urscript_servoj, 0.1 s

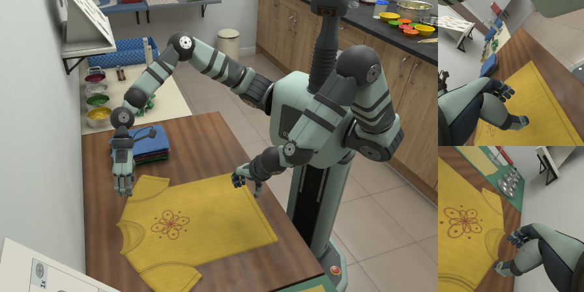R joints 140 38 10 88 1 -33 -68, 570 -297 128, 1 0 -100, 71 70 1, 50, tips 12 8 105, 18 70 106, 3 71 105, -10 71 102. L joints 154 -9 15 122 -41 -20 -64, 341 -26 128, -1 1 -100, 18 98 1, 50, tips 12 -8 104, 18 -70 106, 3 -71 105, -10 -72 102. Torso joints 647. Base. Camera 938 401 835, -59 -54 -60, -67 74 0
servoj([2.4453, 0.6548, 0.1743, 1.5330, 0.0140, -0.5833, -1.1908]) # right
rq_move(98) # right
set_thumb([0.012, 0.008, 0.105]) # right
set_index([0.018, 0.070, 0.106]) # right
set_middle([0.003, 0.071, 0.105]) # right
set_ring([-0.010, 0.071, 0.102]) # right
servoj([2.6933, -0.1632, 0.2655, 2.1220, -0.7146, -0.3517, -1.1129]) # left
rq_move(98) # left
set_thumb([0.012, -0.008, 0.104]) # left
set_index([0.018, -0.070, 0.106]) # left
set_middle([0.003, -0.071, 0.105]) # left
set_ring([-0.010, -0.072, 0.102]) # left
set_torso([0.647])
set_base([0.000, 0.000, 0.0000])

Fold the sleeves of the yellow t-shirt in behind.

servoj([2.3608, 0.6626, 0.1807, 1.4794, -0.0339, -0.6042, -1.2443]) # right
rq_move(97) # right
set_thumb([0.012, 0.008, 0.104]) # right
set_index([0.018, 0.071, 0.106]) # right
set_middle([0.003, 0.071, 0.106]) # right
servoj([2.6168, -0.1683, 0.3990, 2.1274, -0.6019, -0.2949, -1.1723]) # left
set_middle([0.003, -0.070, 0.105]) # left
set_ring([-0.010, -0.071, 0.102]) # left
set_torso([0.648])
